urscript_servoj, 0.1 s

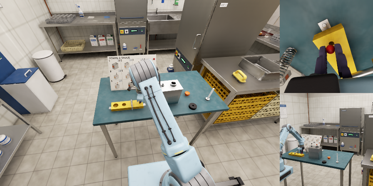R joints -21 53 -20 90 12 49 80, 629 87 908, 0 1 -100, -97 22 0, 16. Torso joints 587. Base. Camera 22 174 1578, 71 -9 -70, -13 -99 0
servoj([-0.3671, 0.9164, -0.3499, 1.5624, 0.2019, 0.8594, 1.3955])
rq_move(199)
set_torso([0.587])
set_base([0.000, 0.000, 0.0000])

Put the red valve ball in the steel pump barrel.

servoj([-0.3345, 0.8526, -0.3720, 1.5540, 0.1457, 0.9467, 1.3486])
rq_move(255)
